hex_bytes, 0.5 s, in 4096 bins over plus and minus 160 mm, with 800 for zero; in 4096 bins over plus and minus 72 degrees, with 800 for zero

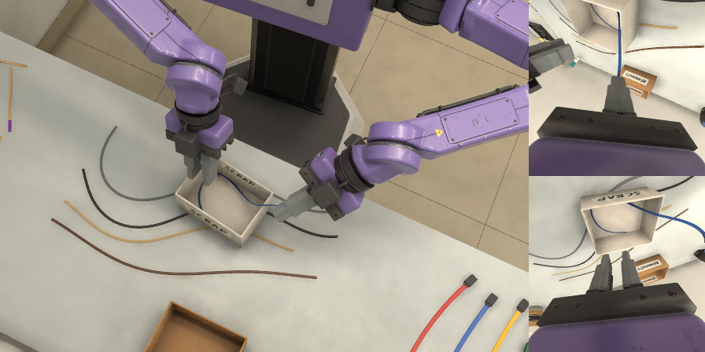R -54 1037 410, 2 93 -37, 87 -20 -45, 20. L 78 1017 338, -72 65 -25, 61 41 -68, 0. Camera 1979, 4 93 36, 100 -5 0

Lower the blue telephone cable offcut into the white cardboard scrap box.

88243F5457BF80281DC98800800800800800800FFF
